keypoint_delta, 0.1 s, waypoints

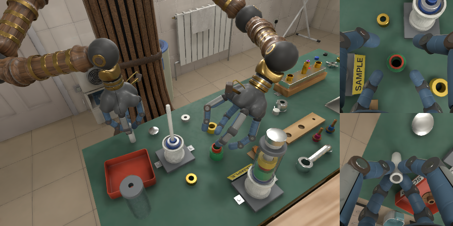R -201 519 520, 1 100 0, 23 0 -97, 15, tips 0 -17 178, 17 0 178, -1 18 178, -18 0 177. L 107 500 431, -60 74 -31, -79 -48 39, 79, tips 0 49 179, 50 0 179, 0 -50 179, -50 0 179. Base. Camera 601, -7 67 74, 100 10 0

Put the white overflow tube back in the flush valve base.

R500490500504500485496500515t500507497i489500495m501489495r511500495 L500500500503503498496499502t500500500i501500500m500500500r500500500 B500500500
